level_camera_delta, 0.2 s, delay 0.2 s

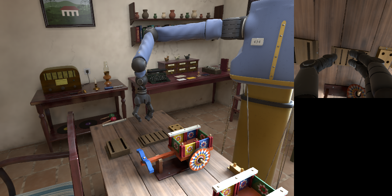R -45 529 1048, 0 100 0, 88 0 48, 33, tips 0 -28 176, 15 27 178, -15 27 178. Base. Camera 676, -1 34 94, 100 4 0

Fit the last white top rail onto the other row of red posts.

R453516542500535500501t500500500i500500500m500500500 B500500500
